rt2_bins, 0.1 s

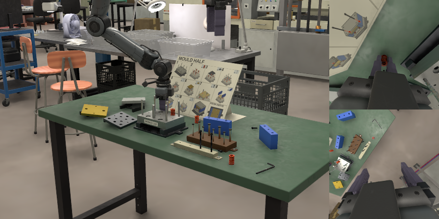R 342 -472 478, 0 0 -100, 0 -100 0, 94. L 253 195 28, 1 0 -100, -45 -89 -1, 18. Base. Camera 49 -1745 622, 10 95 -29, 99 -11 -2

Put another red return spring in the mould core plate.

0 128 128 128 128 128 128 0 128 128 130 128 128 128 228 128 128 128
